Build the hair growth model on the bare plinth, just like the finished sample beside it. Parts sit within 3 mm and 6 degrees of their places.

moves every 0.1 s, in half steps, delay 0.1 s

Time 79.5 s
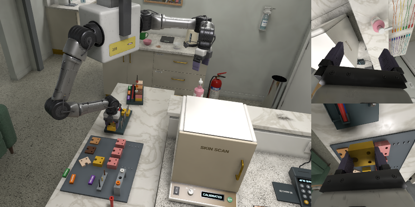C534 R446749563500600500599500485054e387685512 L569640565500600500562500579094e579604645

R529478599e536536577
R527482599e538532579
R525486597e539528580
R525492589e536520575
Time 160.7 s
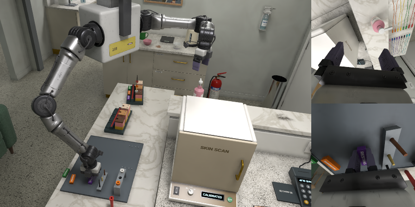C534 R429771471500600500599500485019e378661482 L569640565500600500562500579094e579604646

R502462549
R504464579500500497500
R505472598501500496500
R504482607503500494500
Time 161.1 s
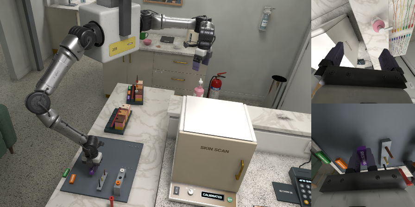C534 R429764484501600500599499485019e373658483 L569640565500600500562500579094e579604646

R505488609503500494500e483514526
R506490612501500496500e485520530
R506490612501500496500e486526537
R506492612501500496500e486528543
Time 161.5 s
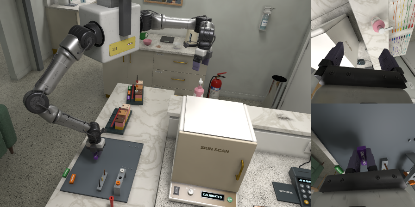C534 R430761508505600501599495485019e369661489 L569640565500600500562500579094e579604646

R505492609500500494500
R505492609500500494500
R504490610503500494500
R506490612
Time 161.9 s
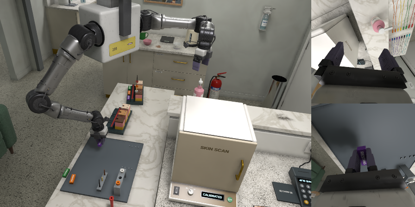C534 R431759533509600502598491485019e366668499 L569640565500600500562500579094e579604645

R504492610501500496500e498534562
R506492612501500496500e499530564
R505492609501500496500e499530569
R504494610501500496500e499528575
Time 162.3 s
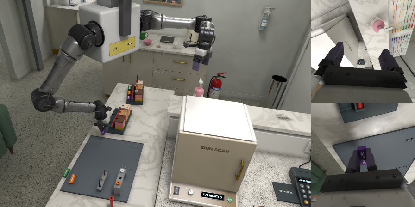C534 R432757560513599503598488485019e365677518 L569640565500600500562500579094e579604645

R504500607501500496500e502526578
R504508596501500496500e506522573
R505518583501498496500e511518564
R502528561501500496500e512516548
